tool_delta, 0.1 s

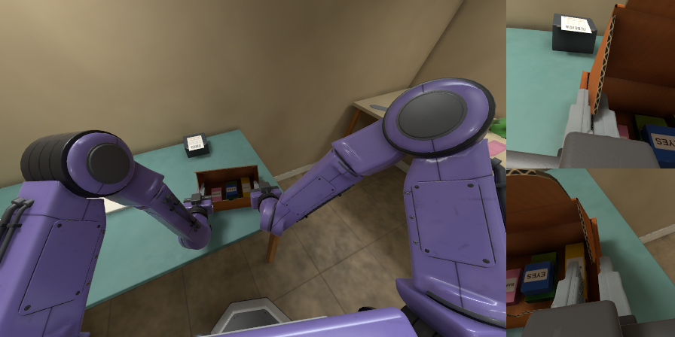R 25 499 390, -15 46 88, 98 0 17, 20. L -206 538 406, -16 18 97, 99 1 16, 6. Base. Camera 637, 0 72 69, 100 0 0

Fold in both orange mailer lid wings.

R506537476499496499500 L500500500500500500494 B500500500
